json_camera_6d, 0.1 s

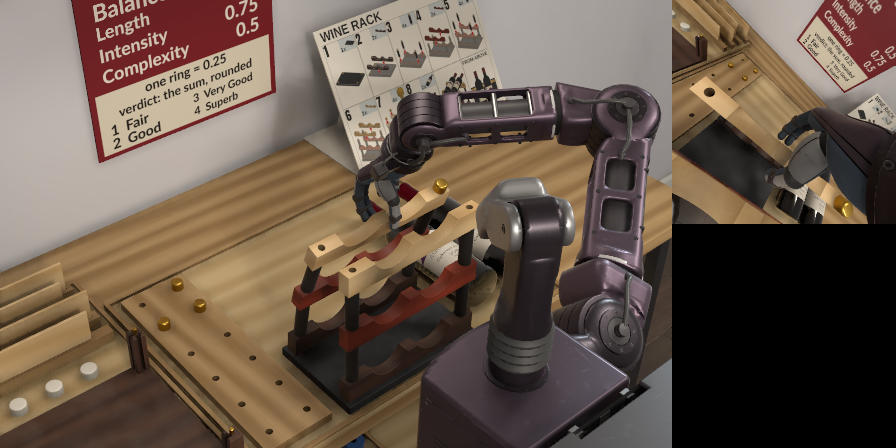R 66 -8 1563, 13 87 48, -63 -30 72, 42, tips 12 12 104, 20 66 105, 5 67 105, -8 34 55, -18 33 50. Base. Camera 1209, -1 -79 -61
{"arm": {"position": [0.066, -0.008, 1.563], "rotation": [-0.766, 0.390, -0.512, -0.631, -0.300, 0.716], "gripper": 0.042, "thumb": [0.012, 0.012, 0.104], "index": [0.020, 0.066, 0.105], "middle": [0.005, 0.067, 0.105], "ring": [-0.008, 0.034, 0.055], "little": [-0.018, 0.033, 0.050]}, "base": [0.000, 0.000, 0.000]}

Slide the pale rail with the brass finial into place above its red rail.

{"arm": {"position": [0.067, -0.009, 1.563], "rotation": [-0.772, 0.390, -0.503, -0.622, -0.299, 0.723], "gripper": 0.036, "thumb": [0.012, 0.018, 0.104], "index": [0.020, 0.061, 0.105], "middle": [0.005, 0.062, 0.105], "ring": [-0.008, 0.034, 0.055], "little": [-0.018, 0.033, 0.050]}, "base": [0.000, 0.000, 0.000]}
